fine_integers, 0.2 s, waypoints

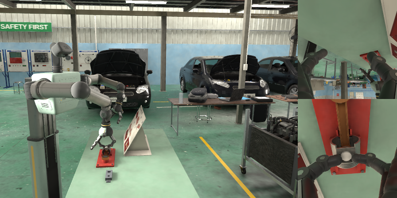R 419 -14 67, -3 -1 -100, -90 -43 3, 15, tips 0 -18 129, 23 93 137, 0 15 131, -23 91 139. L 283 367 129, -5 -55 -84, 98 -19 7, 73, tips 0 46 145, 23 -99 132, 0 -45 147, -23 -100 132. Base. Camera 1170 -1341 684, -31 93 -19, 95 32 0
41872,-1385,6743,26367,-16706,-280,1503,0,-1807,12884,2303,9281,13739,0,1466,13052,-2303,9093,13872,28285,36674,12890,20805,16718,-5478,7317,0,4628,14485,2303,-9928,13211,0,-4459,14652,-2303,-9967,13179,0,0,0

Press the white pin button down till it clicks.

41894,-1377,6749,26365,-16708,-283,2014,0,-2056,12885,2303,9474,13595,0,1762,13051,-2303,9486,13573,28264,36610,12867,20856,16723,-5441,7322,0,4451,14470,2303,-10331,12810,0,-4466,14645,-2303,-10362,12784,12,-15,-7
